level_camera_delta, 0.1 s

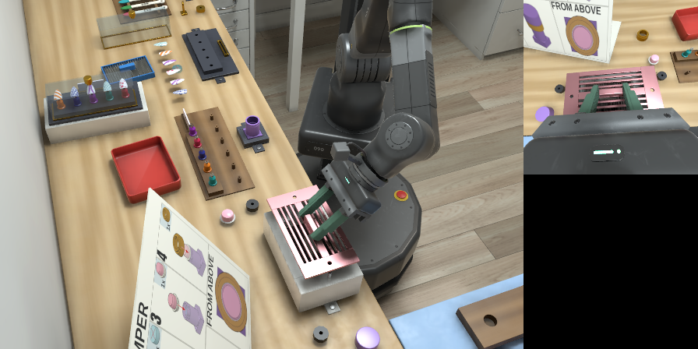R 97 822 626, -65 72 -24, -34 0 94, 43. Camera 932, 1 74 67, 100 -1 0

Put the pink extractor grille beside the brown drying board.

R491496537500500500490
